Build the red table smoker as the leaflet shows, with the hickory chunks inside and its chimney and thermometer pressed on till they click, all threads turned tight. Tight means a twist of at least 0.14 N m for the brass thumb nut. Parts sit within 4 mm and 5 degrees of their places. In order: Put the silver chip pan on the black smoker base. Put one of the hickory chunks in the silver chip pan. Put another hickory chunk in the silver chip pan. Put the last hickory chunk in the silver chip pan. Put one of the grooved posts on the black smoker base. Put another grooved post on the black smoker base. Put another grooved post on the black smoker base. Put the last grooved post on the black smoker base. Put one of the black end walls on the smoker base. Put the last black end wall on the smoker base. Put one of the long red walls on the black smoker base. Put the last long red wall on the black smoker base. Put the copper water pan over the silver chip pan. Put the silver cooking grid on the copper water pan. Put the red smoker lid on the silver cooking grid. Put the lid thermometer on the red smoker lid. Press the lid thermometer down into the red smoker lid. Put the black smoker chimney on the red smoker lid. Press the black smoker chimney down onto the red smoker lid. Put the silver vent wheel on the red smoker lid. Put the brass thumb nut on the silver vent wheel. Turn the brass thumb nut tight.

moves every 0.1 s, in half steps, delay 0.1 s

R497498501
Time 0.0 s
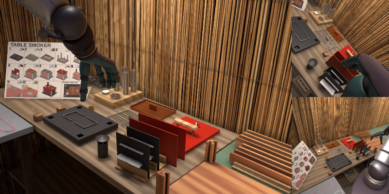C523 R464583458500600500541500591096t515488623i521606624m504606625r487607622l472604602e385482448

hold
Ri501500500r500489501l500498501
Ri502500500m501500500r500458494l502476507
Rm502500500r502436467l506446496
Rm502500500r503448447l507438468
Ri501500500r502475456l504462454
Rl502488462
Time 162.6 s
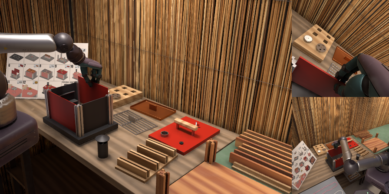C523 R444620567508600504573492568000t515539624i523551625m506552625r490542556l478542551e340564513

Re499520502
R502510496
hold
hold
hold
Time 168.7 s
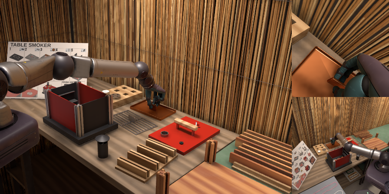C523 R511656595500600500566500575011t515533624i523559625m506559625r490540566l479539559e422586526

Rt500503500i500496500m500496500
Ri500496500m500496500
Rt500503500m500495500
Rt500499500i500499500m500499500
Rt501506499i499498499m500498499r500500499
Rt501512496i499495498m500496497r500500497l500500497
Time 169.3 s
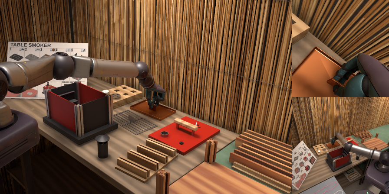C523 R511656595500600500566500575004t515535624i524555626m506554626r490540566l479539559e422586526

Rt502516494i499494497m499494496
Rr500500497
R499488497i498492497m499493497r500500497l501501498
R499468497t501514495l501501498
R493438495r500500497l500501498e482474508
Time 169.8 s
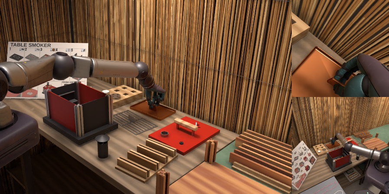C523 R511655595500600500566500575001t515538623i523554625m506554625r491540562l479540556e422586526

R483408489501500498500r500500497l500500498e461460516
R465388479
R445378466r500501497l500500498
R425382456e389430517
R410394445e379432510
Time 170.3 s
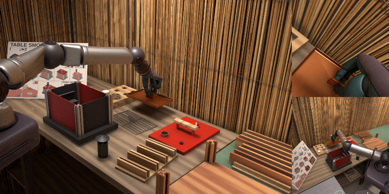C523 R505637592501600500566499575001t515538624i523554625m506554625r491540558l479541553e412577529

R399406441500500500500r499501499l500501499e369440502
R391416435
R385424433
R380432429498500499500r500501499e364452474
R379442426
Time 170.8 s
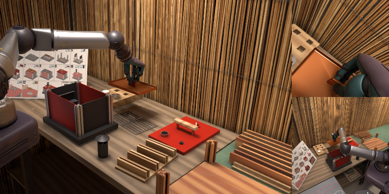C523 R484619581501600501566498575001t515538624i523554625m506554625r490541557l478542552e386564530

R377448425
R375456424500500500500e368468447
R374460424e372472438
R372470423e369482428
R372476423498502499500e371488418
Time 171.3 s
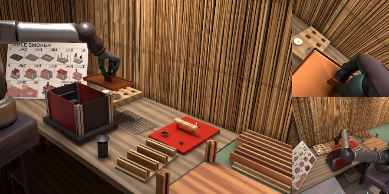C523 R458610568502600501566497575001t515538624i523554625m506554625r490542556l478542551e359556522

R377490425e377500414
R386502431e389508413
R407516442500500500500
R435526458
R463526474
